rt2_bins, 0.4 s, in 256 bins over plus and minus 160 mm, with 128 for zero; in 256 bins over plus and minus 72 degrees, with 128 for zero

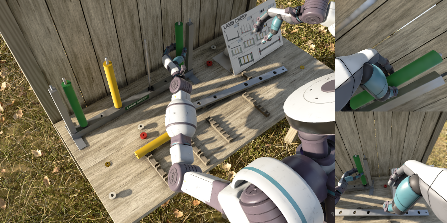R 638 -358 434, 19 42 -89, 91 -42 0, 50, tips 22 23 153, 33 94 155, 9 93 155. L 968 -158 228, 46 -89 0, -89 -46 2, 31, tips 22 -32 153, 34 -83 155, 9 -83 155. Base. Camera -29 574 1326, 51 -33 -80, -58 -82 -4

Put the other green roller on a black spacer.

0 128 128 128 128 128 128 147 128 128 128 128 128 128 128 128 128 127 128 114 128 128 128 221 128 128 128 128 128 128 128 128 128 128 128 128
